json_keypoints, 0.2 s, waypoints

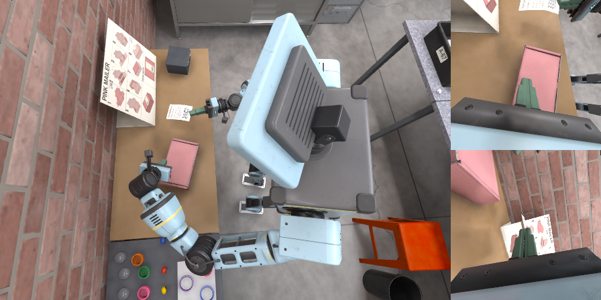R 463 -223 134, 91 41 0, -1 1 100, 0. L 540 26 149, -5 -58 -81, -100 8 1, 0. Base. Camera 309 223 1092, -2 -29 -96, -99 -12 6
{"right": {"points": [353.5, -272.3, 133.8, 463.0, -223.4, 123.9, 462.9, -223.1, 143.9]}, "left": {"points": [546.4, 95.0, 247.0, 530.3, 26.4, 149.3, 550.3, 24.8, 149.1]}, "base": [0.0, 0.0, 0.000]}

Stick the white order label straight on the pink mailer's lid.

{"right": {"points": [343.3, -180.3, 134.9, 449.7, -125.2, 123.3, 450.0, -125.1, 143.4]}, "left": {"points": [546.2, 95.4, 246.9, 530.1, 26.8, 149.3, 550.0, 25.3, 149.2]}, "base": [0.4, 0.0, 0.000]}
